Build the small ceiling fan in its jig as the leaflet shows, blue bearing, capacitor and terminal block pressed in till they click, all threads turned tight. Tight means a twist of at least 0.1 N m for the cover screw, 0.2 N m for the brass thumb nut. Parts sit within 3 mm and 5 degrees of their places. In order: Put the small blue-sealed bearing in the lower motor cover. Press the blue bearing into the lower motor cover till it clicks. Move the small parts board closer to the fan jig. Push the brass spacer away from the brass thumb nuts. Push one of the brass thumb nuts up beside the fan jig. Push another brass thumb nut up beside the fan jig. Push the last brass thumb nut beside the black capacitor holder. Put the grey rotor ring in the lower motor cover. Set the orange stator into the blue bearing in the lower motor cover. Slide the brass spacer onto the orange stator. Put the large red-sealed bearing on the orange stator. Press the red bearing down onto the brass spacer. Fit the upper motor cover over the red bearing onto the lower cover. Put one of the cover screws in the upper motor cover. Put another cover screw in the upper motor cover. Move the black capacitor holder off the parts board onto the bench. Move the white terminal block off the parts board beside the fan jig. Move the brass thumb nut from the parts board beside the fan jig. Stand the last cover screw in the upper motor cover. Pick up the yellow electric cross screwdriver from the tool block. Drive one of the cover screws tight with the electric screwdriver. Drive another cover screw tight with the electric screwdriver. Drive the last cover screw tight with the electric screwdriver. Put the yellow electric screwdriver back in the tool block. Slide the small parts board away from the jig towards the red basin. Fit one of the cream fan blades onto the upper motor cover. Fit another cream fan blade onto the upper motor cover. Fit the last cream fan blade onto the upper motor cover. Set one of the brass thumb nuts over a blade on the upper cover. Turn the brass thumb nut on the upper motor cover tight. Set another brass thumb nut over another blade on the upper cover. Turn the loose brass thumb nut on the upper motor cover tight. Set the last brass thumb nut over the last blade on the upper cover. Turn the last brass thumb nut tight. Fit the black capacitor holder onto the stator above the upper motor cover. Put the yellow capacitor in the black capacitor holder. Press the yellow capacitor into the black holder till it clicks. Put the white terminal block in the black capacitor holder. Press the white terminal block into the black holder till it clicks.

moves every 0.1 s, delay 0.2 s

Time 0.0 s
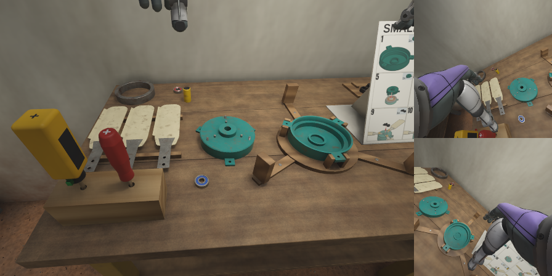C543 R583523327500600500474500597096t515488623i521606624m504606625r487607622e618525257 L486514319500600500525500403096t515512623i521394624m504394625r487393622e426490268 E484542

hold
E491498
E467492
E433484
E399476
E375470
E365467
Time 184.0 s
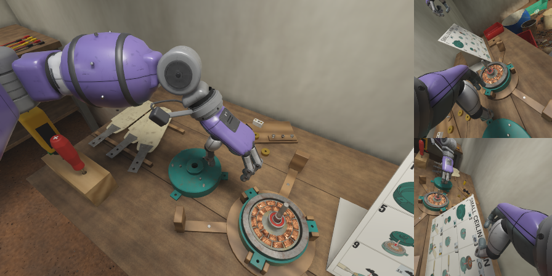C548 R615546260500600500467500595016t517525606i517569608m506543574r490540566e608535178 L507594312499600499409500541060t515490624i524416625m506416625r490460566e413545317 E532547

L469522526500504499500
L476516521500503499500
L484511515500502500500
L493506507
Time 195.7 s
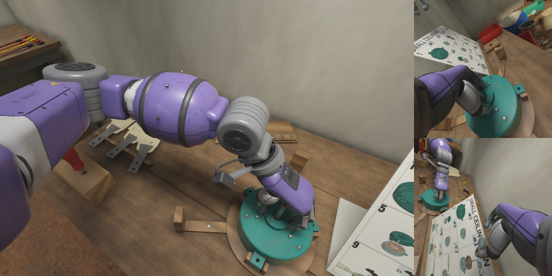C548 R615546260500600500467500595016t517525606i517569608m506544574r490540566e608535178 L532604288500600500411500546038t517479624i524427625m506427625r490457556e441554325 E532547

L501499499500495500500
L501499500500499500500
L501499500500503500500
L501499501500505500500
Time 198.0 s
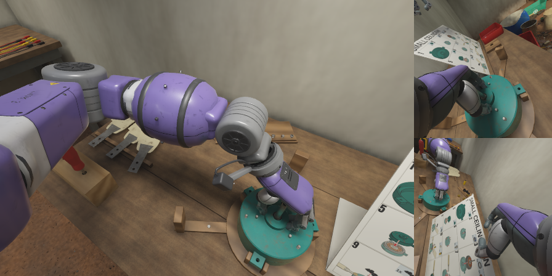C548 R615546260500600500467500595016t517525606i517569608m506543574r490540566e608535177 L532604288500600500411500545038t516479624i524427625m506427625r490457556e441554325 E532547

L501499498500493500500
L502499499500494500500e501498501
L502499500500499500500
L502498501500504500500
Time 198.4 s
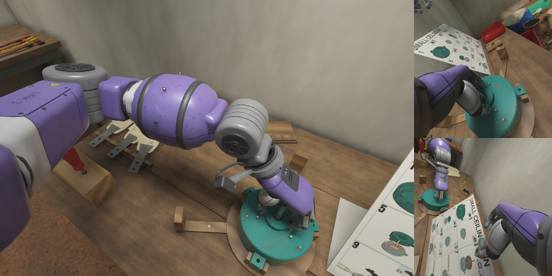C548 R615546260500600500467500595016t517525606i517569608m506544574r490540566e608535178 L532604288500600500409500540038t515479624i524427625m506427625r490457556e441555325 E532547

L501498502500506500500
L501499502500506500500
L500499502500501500500
L499499501500497500500
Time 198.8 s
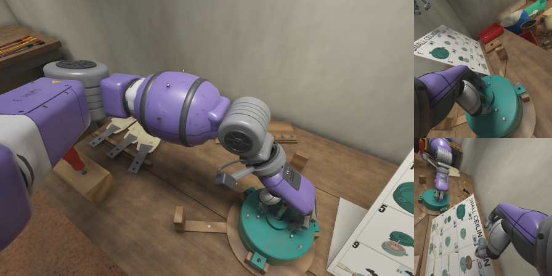C548 R615546260500600500468500595016t517525606i517569608m506544574r490540566e608535178 L533604288500600500411500545038t516480624i524427625m507427625r490457556e442554325 E532547

L498500500500496500500
L499501499
L499501499
L500502500
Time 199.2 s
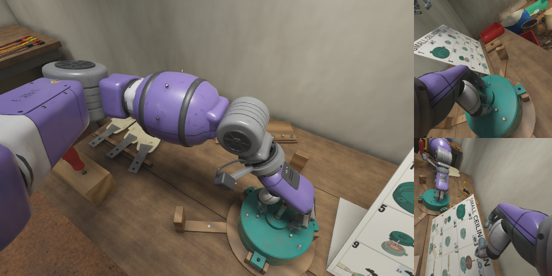C548 R615546260500600500467500595016t517525606i517569608m506543574r490540566e608535178 L532604288500600500410500543038t516480624i524427625m506427625r490457556e442554325 E532547

L500502500
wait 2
Lt501482496i499510498m500509498
Lt500499500i500500501m500501500
Lt500501500i500499500m500499500
L499503500t500501500i500498500m500498500
L499503500t500501500i500498500m500498500
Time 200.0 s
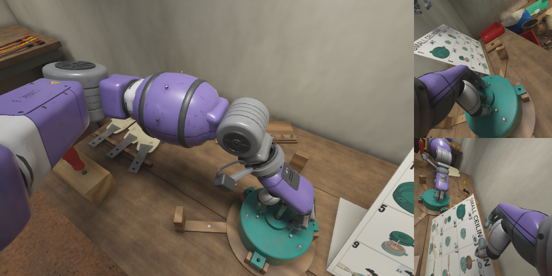C548 R615546260500600500467500595016t517525606i517569608m506544574r490540566e608535178 L533604288500600500410501543040t516482624i525427626m507427625r490457556e442554325 E532547

Lt500502500i500497500m500497500
Lt500509500i499490500m500491500r500501504
Lt500510500i499488500m500491500r500502506
Lt499509500i499489500m500493500r500503507
Lt499506500i499493499m500495500r500501505
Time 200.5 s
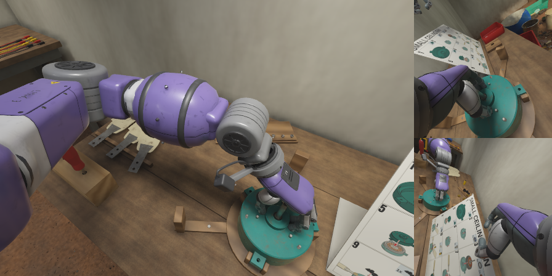C548 R615546260500600500468500595016t517525606i517569608m506543574r490540566e608535178 L532604288500600500410500543051t516486624i524420625m507420625r490458558e442554325 E532547

L500497500t499503500r500500504
L500489500t500498500i500499500m500499500
L500476500t501487500i500506501m500506500r500500501
L499466500t501475497i500513500m500512498r500500498
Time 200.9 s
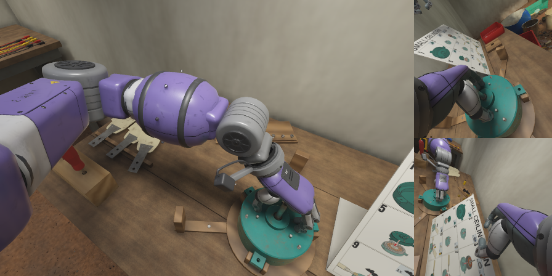C548 R615546260500600500468500595016t517525606i517569608m506544574r490540566e608535178 L532603288500600500410500543065t515493624i523411625m507414625r490460565e442554325 E532547

L499465500t499500500i500505500m500502500r500500501
L500473500t499508501e502483504
L500483500
L500492499t500505500
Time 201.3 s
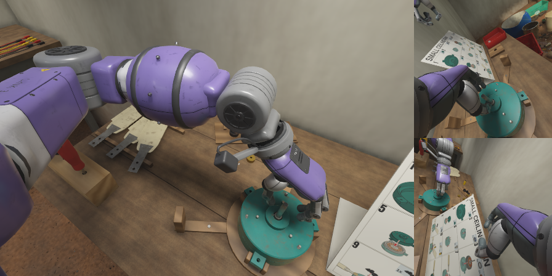C548 R615546260500600500467500595016t517525606i517569608m506544574r490540566e608535178 L532591288500600500410500543045t515480624i523420625m507421624r490460565e442548326 E532547

L500498499
hold
hold
Lt500501500i500499500m500501500
Lt500506501i498493501m499510497
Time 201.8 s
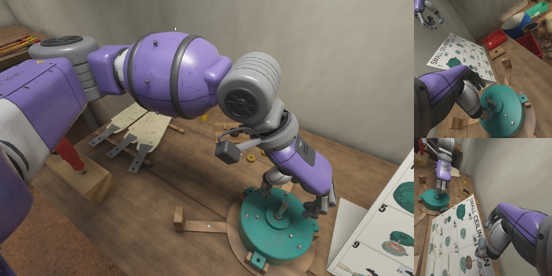C548 R615546260500600500467500595016t517525606i517569608m506544574r490540566e608535178 L532587288500600500410500543056t514489624i523418625m507418625r490460566e442545327 E532547

Lt500514501i495484501m498529481
Lt500519499i494483500m499535462
Lt501517498i494485498m501526459
hold
hold
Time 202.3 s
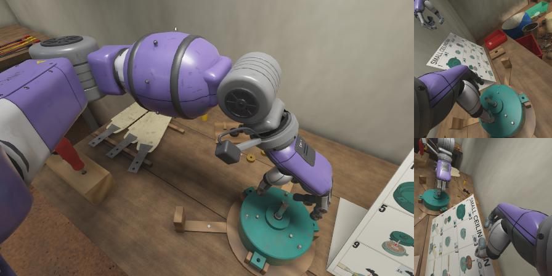C548 R615546260500600500467500595016t517525606i517569608m506543574r490540566e608535178 L532587288500600500410500543062t514502625i519402626m505447605r490460566e442545327 E532547

Lm500500494
hold
L501500503500498500500t500495501i500505501
L503501507500495500500t500490501i500511501
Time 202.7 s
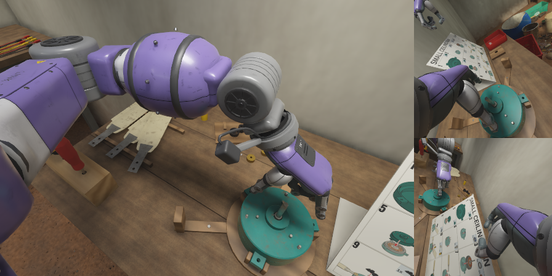C548 R615546260500600500467500595016t517525606i517569608m506544574r490540566e608535178 L532587288500600500410500543070t515512623i515396624m506457578r490460566e442545327 E532547

L506502513500490500500t500487501i500512500
L510503520500485500500t500487500
L513504527500479500500t500488500i500508499
L516505533501473499500t499488500i499511500
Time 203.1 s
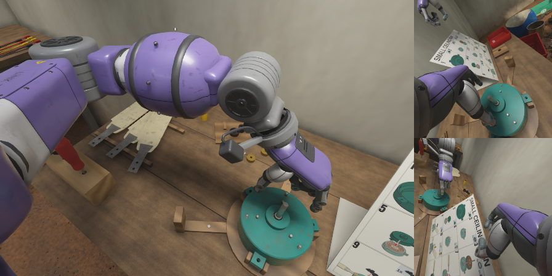C548 R615546260500600500467500595016t517525606i517569608m506544574r490540566e608535178 L534588291500600500407500536055t516502624i515408626m506457575r490460566e442545327 E532547

L518506538501469499500t500487500i500513500
L520506542501466499500t500489500i500512500
L521506545500465500500t500491500i500512500
L521506545501464500500t500492500i500512500e522503501
